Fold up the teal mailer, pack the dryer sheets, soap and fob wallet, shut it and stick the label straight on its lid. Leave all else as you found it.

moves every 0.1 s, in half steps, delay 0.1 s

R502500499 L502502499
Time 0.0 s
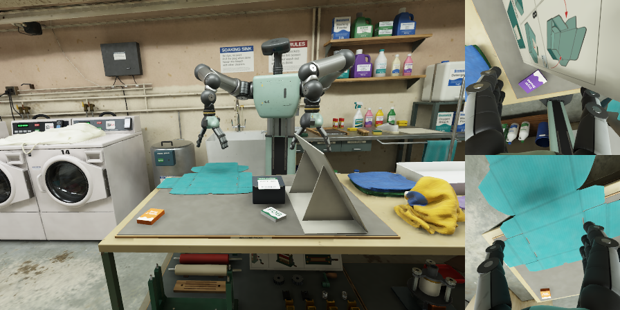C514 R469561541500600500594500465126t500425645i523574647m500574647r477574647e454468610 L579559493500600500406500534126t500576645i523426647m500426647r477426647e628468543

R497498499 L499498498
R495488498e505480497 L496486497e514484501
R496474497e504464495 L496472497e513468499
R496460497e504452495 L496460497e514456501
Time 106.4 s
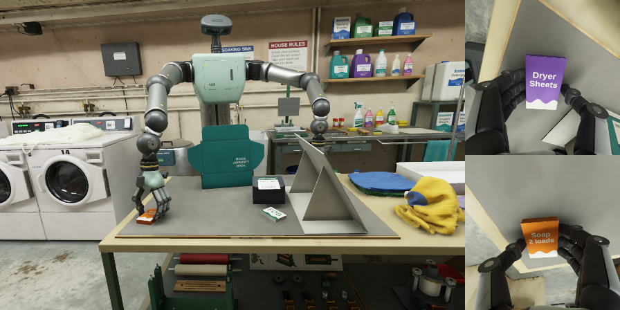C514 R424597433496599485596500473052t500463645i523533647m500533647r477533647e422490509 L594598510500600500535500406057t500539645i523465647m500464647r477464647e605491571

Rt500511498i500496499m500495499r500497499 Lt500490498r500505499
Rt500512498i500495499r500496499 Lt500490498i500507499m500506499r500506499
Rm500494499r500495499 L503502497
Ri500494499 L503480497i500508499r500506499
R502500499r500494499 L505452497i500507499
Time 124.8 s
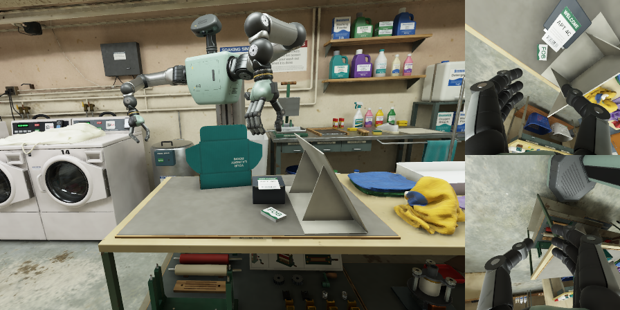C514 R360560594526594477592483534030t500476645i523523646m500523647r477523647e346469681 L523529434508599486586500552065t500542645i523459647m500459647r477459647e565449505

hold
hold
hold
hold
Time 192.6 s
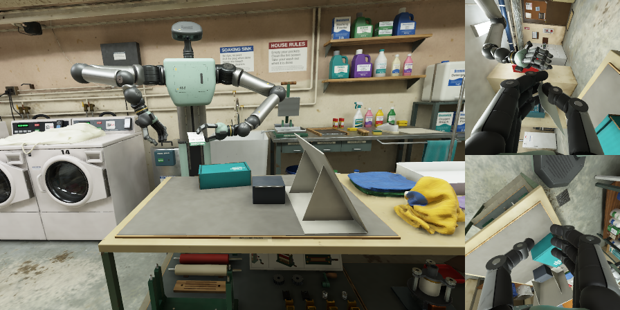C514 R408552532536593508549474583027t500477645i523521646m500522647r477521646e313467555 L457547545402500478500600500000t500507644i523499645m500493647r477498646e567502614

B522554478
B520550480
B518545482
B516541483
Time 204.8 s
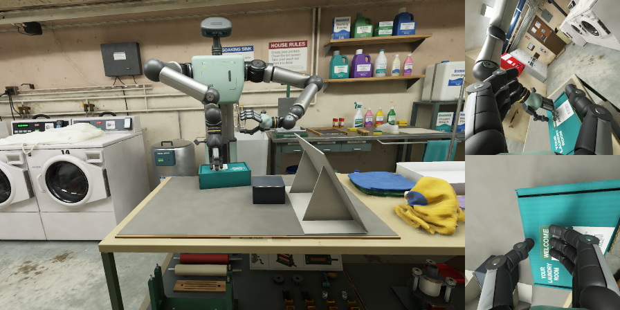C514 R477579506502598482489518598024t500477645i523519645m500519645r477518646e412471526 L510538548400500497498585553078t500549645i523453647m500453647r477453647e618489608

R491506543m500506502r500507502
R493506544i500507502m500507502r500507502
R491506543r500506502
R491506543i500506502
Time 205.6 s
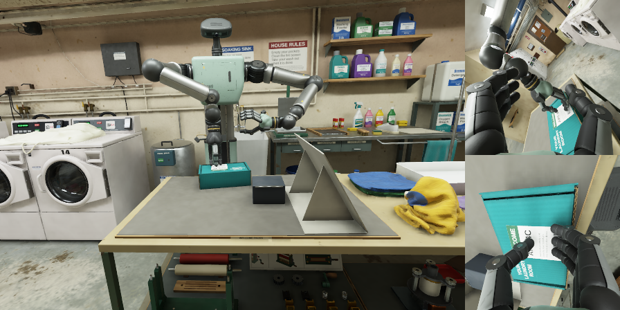C514 R475579521503598481490519598028t500477645i523522647m500523647r477523647e410471526 L510538548400500497498585553078t500549645i523453647m500453647r477453647e618490608

R522478442i500499500m500499500r500499500
R529490417i500497499m500496499r500496499
R527500414i500496499
R519508432
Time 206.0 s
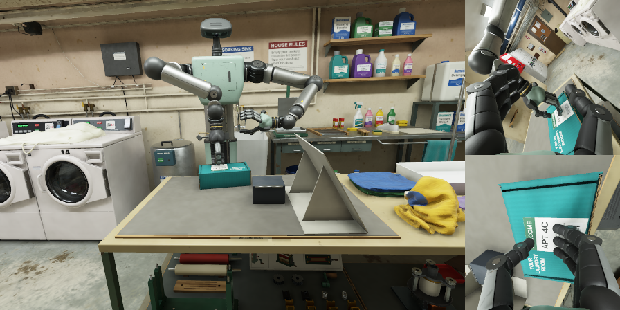C514 R479576511502598481489519598030t500477645i523525647m500525647r477525647e414469526 L510538548400500497498585553078t500549645i523453647m500453647r477453647e618490608

R510516461498500500500
R501522490
R496516516
R493510529
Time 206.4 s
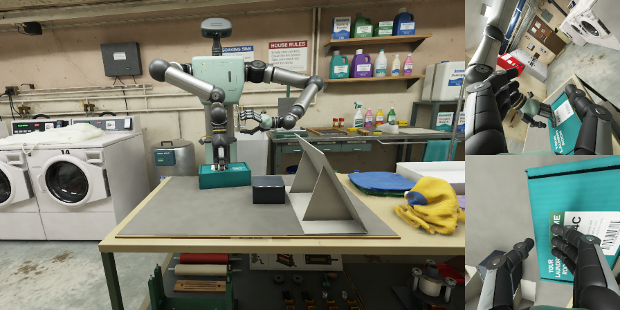C514 R483579501502598481489519598027t500477645i523522646m500522646r477522646e418472526 L510538548400500497498585553078t500549645i523453647m500453647r477453647e619490608

R492508537
R492506541i500504501r500504501
R491506543i500505502m500504502r500505502
R491506543i500506502m500505502r500506502e498500500
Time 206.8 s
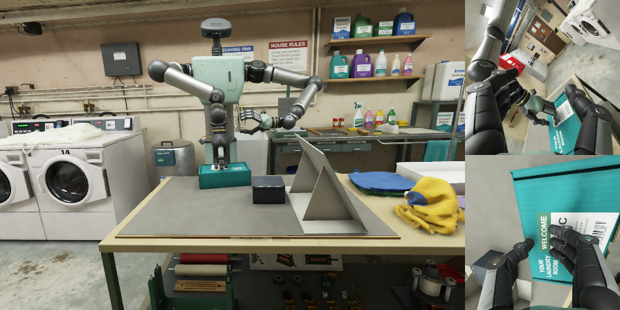C514 R482579507502598481489519598024t500477645i523518646m500519645r477519645e416472526 L510538548400500497498585553078t500549645i523453647m500453647r477453647e618490608

R491506543m500506502
R494506542i500507502r500506502
R494506542i500507502m500506502r500507502
R492506541i500507502m500507502
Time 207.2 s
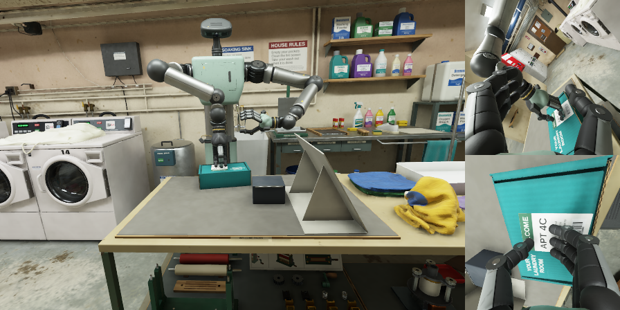C514 R481580515502598481489520597025t500477645i523520646m500520646r477520646e416472526 L510538548400500497498585553078t500549645i523453647m500453647r477453647e618490608

R491506543i500507502r500507502
R492502541i500507502r500507502
R493482527m500506502
R492456515t500498500i500507501m500506501r500507501
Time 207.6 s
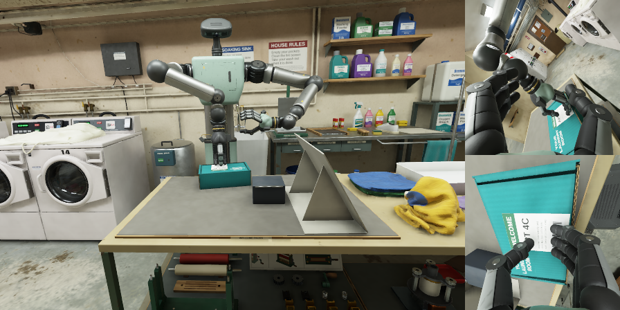C514 R480579522502598481489519598028t500477645i523522647m500522647r477522647e415472526 L510538548400500497498585553078t500549645i523453647m500453647r477453647e618490608

R476432522t500495500i500504499m500504499r500504499
R454422537t500491500i500504499m500505499r500504499
R437422542t500489500i500506499m500507499r500506499e447424510
R429426539t500488500i500508499m500509499r500508499e446414516
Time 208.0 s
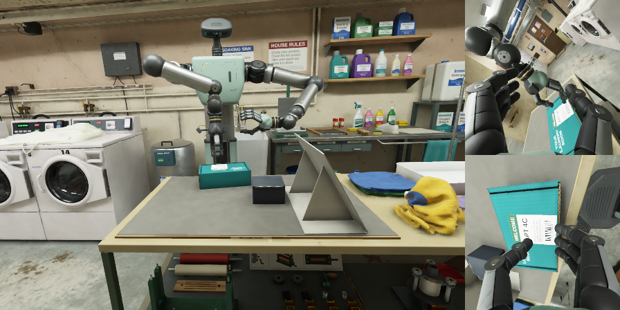C514 R475567527502598481489519598038t500473645i523529647m500529647r477529647e409465526 L511538548400500497498585553078t500549645i523453647m500453647r477453647e619490608

R422432534t500488500i500510500m500510500r500510500e431430523
R418436529t500487500i500511500m500511500r500511500e416450529
R414440529t500487500i500512500m500511500r500512500e409458539
R421442526t500491500e417452545
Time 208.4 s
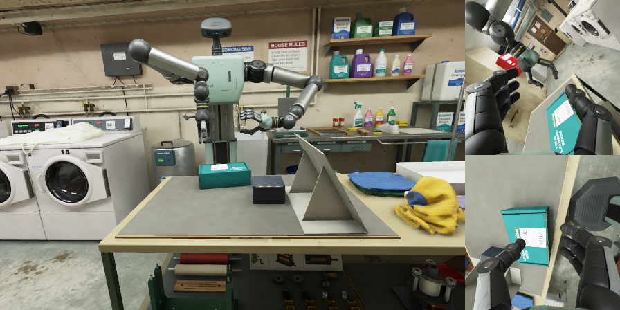C514 R459552535502598480489520597062t500460645i523539647m500540647r477539647e394449531 L511538548400500497498585553078t500549645i523453647m500453647r477453647e618490608

R452464517e450466531
R485488508i500502500e485484510
hold
hold
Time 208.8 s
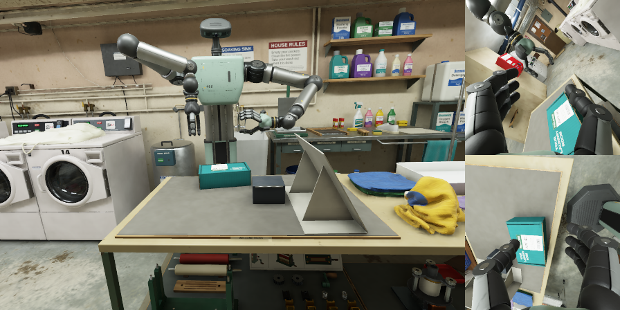C514 R448544538502598481489519597077t500452645i523547647m500547647r477547647e383442538 L510538549400500497498585553078t500549645i523453647m500453647r477453647e618490608

hold
hold
R494498503
R492498503 L498498504
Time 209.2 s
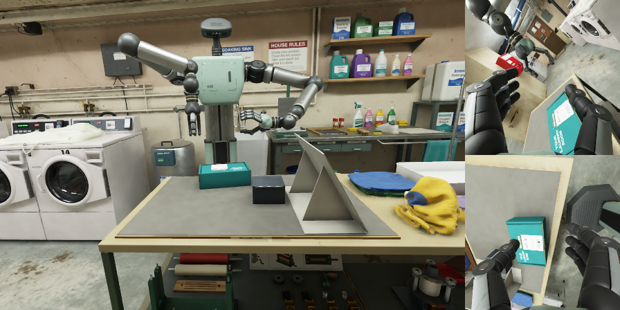C514 R448544538502598481489519598078t500451645i523548647m500547647r477548647e383442538 L510538548400500497498585553078t500549645i523453647m500453647r477453647e619490608

hold
hold
hold
hold
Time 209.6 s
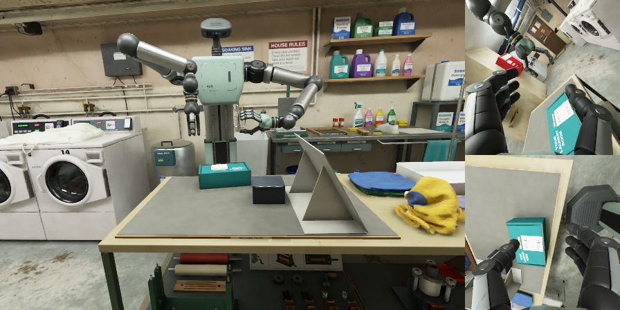C514 R448544538502598481489519598078t500451645i523548647m500547647r477548647e382442538 L510538548400500497498585553078t500549645i523453647m500453647r477453647e619490608

hold
hold
hold
hold
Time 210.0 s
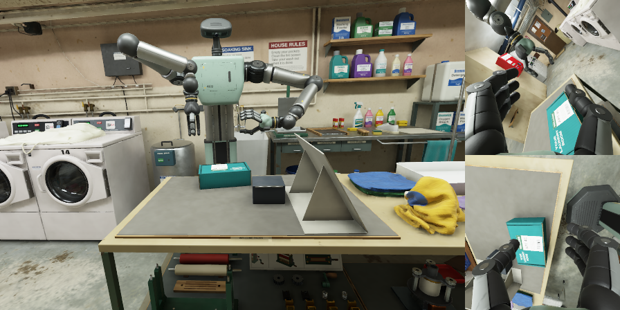C514 R448544538502598481489519598078t500451645i523548647m500547647r477548647e382442538 L510538548400500497498585553078t500549645i523453647m500453647r477453647e619490608

hold
hold
hold
hold
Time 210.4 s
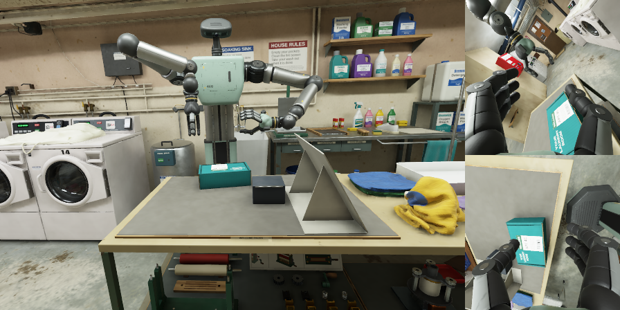C514 R448544538502598481489519598078t500451645i523548647m500547647r477548647e382442538 L510538548400500497498585553078t500549645i523453647m500453647r477453647e619490608

done
